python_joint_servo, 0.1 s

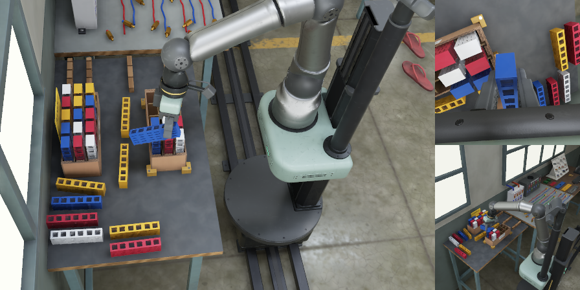R joints -69 12 -55 104 24 62 20, 470 204 1022, 10 23 -97, 24 94 25, 22. Torso joints 409. Base. Camera 562 994 2093, -16 -56 -81, -98 15 9
arm.servo_j([-1.203, 0.202, -0.963, 1.813, 0.417, 1.082, 0.346])
arm.gripper.move(0.022)
torso.move(0.409)
base.move(0.000, 0.000, 0.000)

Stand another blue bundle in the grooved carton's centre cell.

arm.servo_j([-1.129, 0.209, -0.969, 1.772, 0.507, 1.202, 0.372])
arm.gripper.move(0.016)
